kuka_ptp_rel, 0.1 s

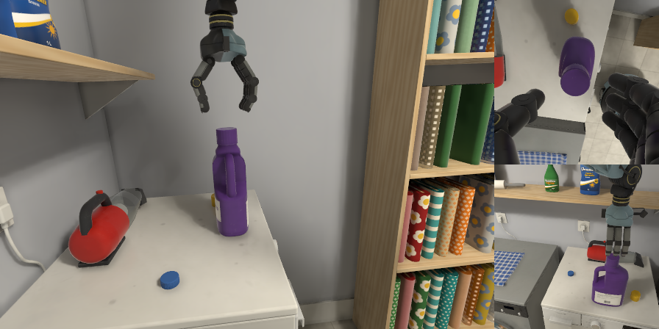R joints -71 49 -26 72 22 63 127, 514 683 354, 1 1 -100, 11 -99 -1, 84, tips 0 -56 176, 30 50 178, 0 52 178, -30 50 178. Torso joints 714. Camera -200 702 387, 96 -9 -28, -11 -99 -4

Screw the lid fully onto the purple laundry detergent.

PTP_REL {A1 -0.04, A2 -0.36, A3 -0.08, A4 -0.20, A5 -0.16, A6 0.53, A7 0.13}
GRIP(81.2)
